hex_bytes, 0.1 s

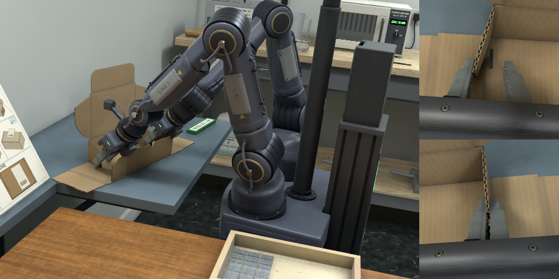R -130 587 1590, -59 73 36, 52 0 85, 2. L -240 591 1411, -53 78 34, 54 0 84, 35. Base. Camera 617, 3 34 94, 100 -9 0

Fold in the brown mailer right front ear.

800800800800800800FF38218427C77837207A3AE8800800800
